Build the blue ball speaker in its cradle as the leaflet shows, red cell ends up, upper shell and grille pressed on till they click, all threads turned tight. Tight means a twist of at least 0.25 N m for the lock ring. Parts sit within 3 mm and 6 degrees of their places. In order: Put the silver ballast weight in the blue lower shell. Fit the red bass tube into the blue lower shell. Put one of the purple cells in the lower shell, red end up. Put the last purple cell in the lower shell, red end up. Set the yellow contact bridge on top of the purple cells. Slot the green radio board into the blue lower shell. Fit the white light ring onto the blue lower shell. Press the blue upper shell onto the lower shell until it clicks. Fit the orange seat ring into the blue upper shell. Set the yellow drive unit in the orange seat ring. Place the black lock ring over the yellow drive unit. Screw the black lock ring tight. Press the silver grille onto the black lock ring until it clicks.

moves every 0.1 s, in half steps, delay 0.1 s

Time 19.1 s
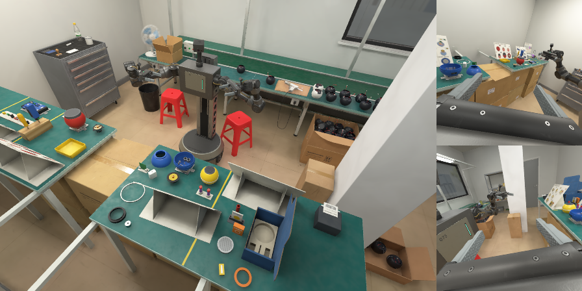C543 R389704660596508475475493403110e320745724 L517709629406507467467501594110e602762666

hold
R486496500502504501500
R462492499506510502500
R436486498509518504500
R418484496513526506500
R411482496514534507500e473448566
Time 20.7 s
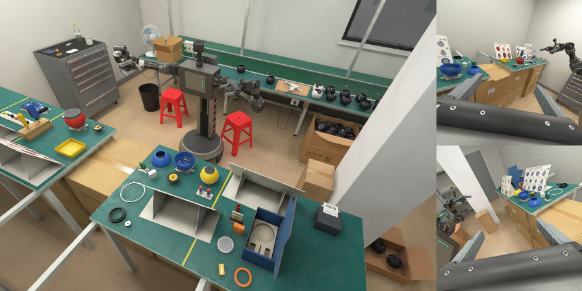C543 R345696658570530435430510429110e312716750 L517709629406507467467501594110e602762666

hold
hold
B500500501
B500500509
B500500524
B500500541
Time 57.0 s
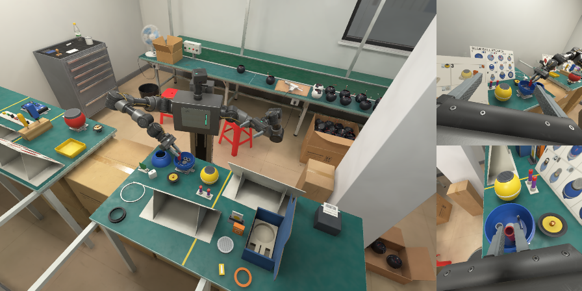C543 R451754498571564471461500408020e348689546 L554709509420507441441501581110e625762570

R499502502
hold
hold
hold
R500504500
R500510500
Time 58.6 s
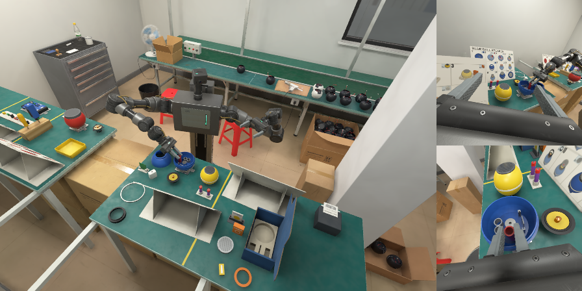C543 R451760498571564471461500408020e348692544 L554709509420507441441501581110e625762570

hold
R500504500
R500508500
R500512500
R500510500502500501510
R500506500502500501509
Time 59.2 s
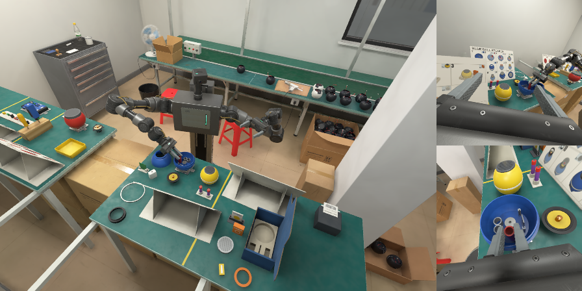C543 R451761498571564471461500408020e348693543 L554709509420507441441501581110e625762570

hold
hold
R498498499
R498484499
R501468498
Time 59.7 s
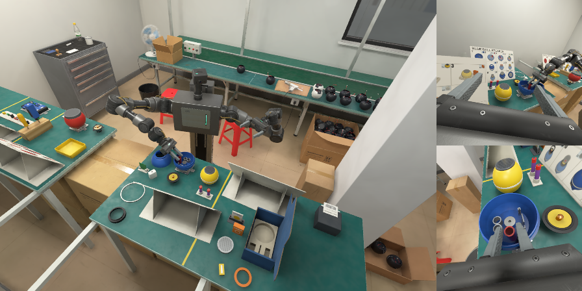C543 R451761498570565471461501408029e348693543 L554709509420507441441501581110e625762570

R508452491500502500500e511466512
R517446478500504500503e523462506
R536458447500510500500e547468481
R550480421500514500505e568482456
R563496402500518500500
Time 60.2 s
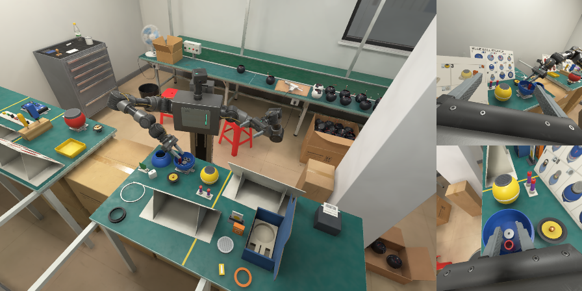C543 R458751487568565466455501411037e356686541 L554708510420507441441502581110e625762570

R564500401500522500505
R563502402500524500500
R560504403500524500500
R560510403497522501500
R562518404497522501500e598518455
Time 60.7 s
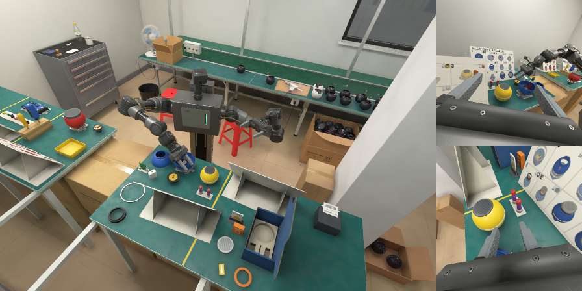C543 R472752466562565456441501419042e378687528 L554709510420507441441502581110e625762570

R560522410497518501500e594524460
R554522423497516498500e583526466
R539518445497510498500e557526476
R523514465498506499500
R508508484
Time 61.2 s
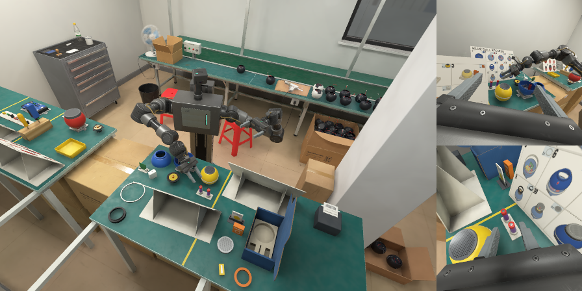C543 R484757449557564449433501426042e396693520 L554709509420507441441501581110e625762570

hold
hold
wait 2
R498500499
hold
hold
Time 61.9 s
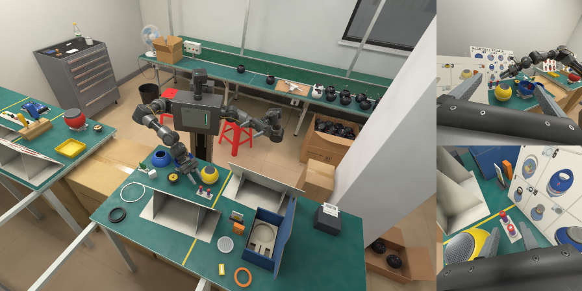C543 R484757448557564448432500426042e396693520 L554709509420507441441501581110e625762570

hold
R501512498
R505526496500500500496
R510536492
R513538492500502500492
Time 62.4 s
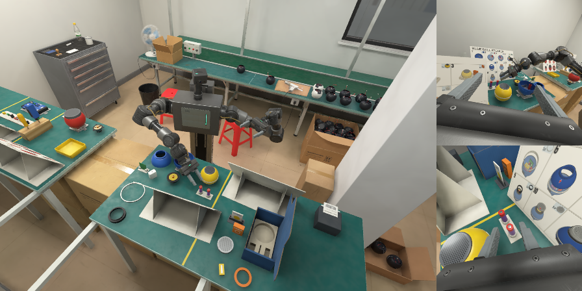C543 R485761448557564448432500426038e397696519 L554709509420507441441501581110e625762570

R511536491
R510532492500500500496
R507526493
R506520494
R504512498
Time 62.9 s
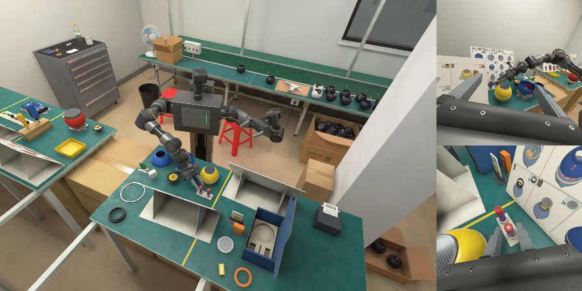C543 R487769446556565448432500427030e400701516 L554709509420507441441501581110e625762570

hold
hold
R498500499498500499470
R498500499
R498500499500500500500
hold
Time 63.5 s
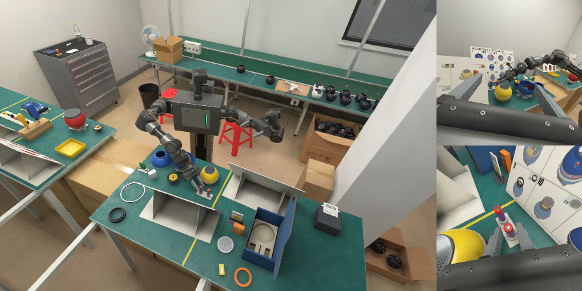C543 R488769445557564448432500427020e400702516 L554709509420507441441501581110e625762570

hold
hold
R499496502
R499484502
R500466500
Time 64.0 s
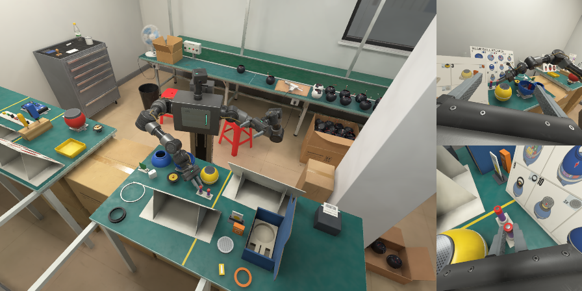C543 R487768446556564448432500427016e400702516 L554709509420507441441501581110e625762570

R500446500
R499432504
R491428521500496500500
R483432544503492499500e467446528
R469442571506486499500e441446535
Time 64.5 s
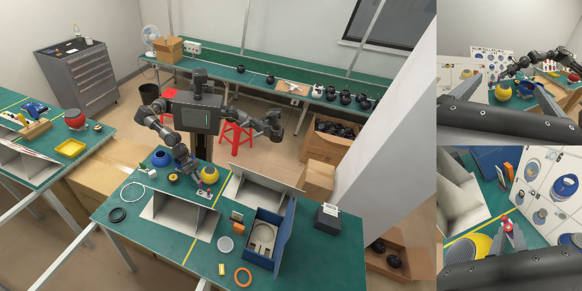C543 R486753449558564450434501425016e397692521 L554709509420507441441501581110e625762570

R459450593506480499500e423452540
R454456604504472498500e411462544
R451460609504468498500
R451464609503468499500
R450472611502466501500
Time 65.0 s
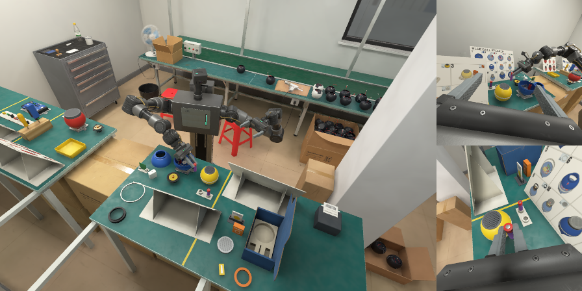C543 R475743473567565464451503413016e376682531 L554709509420507441441501581110e625762570

R450490611500466500500
R452512608498468499500e422506542
R461540599497472501500
R472554582497476501500
R483554558497482501500
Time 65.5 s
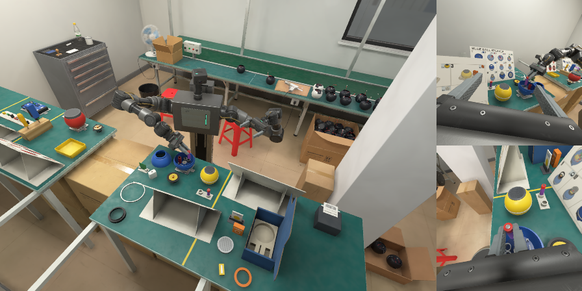C543 R465747498574565480473501404016e359684540 L554709510420507441441502581110e625762570

R489538534498490499500
R496520514
R497508505500498500500
hold
R500500500
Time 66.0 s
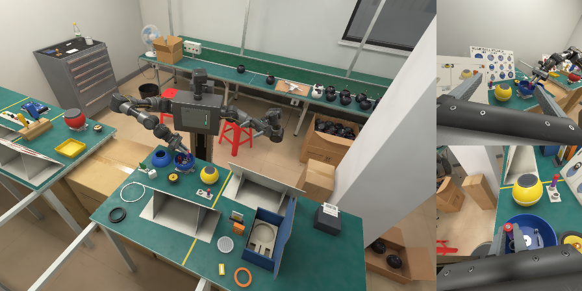C543 R463752502575564483478500402016e356688539 L554709509420507441441501581110e625762570

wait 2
R502504501
R503508499498500499500
R503512499
R501512498
R500510500
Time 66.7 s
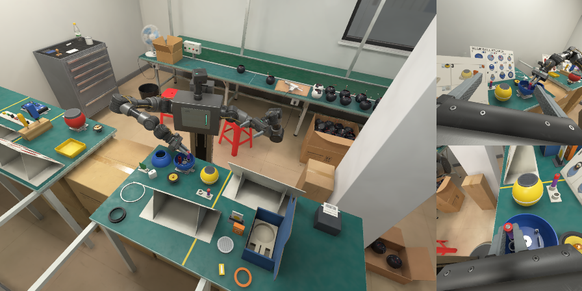C543 R464753502575564483478500402016e357689538 L554709509420507441441501581110e625762570

R500508500
R499510502
R499510502
R500510500
R500508500
